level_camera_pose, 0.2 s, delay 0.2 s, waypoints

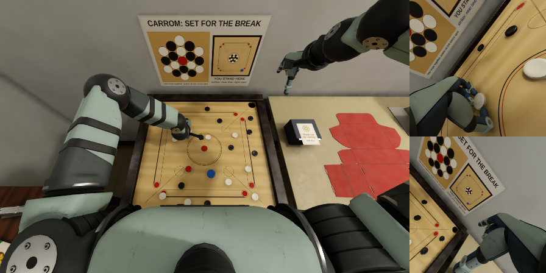R 252 335 384, 0 100 0, 0 0 100, 60, tips 13 -11 103, 13 87 104, 5 37 63, -8 33 56. L -87 686 390, 0 100 1, 0 1 -100, 20, tips 14 -17 90, 14 -62 91, 5 -37 62, -8 -34 56. Base. Head 0 62. Camera 683, 0 88 47, 100 0 0
R563584346500600500500500600060t500500500i500500500m500500500r500500500 L478672347500600501500501400020t500500500i500500500m500500500r500500500 B500500500 E500500

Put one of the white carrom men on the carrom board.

R559592348500600500500500600044t500511497i500488493r500500501 L478672347500600500500500400013t500495500i500505501r500500501
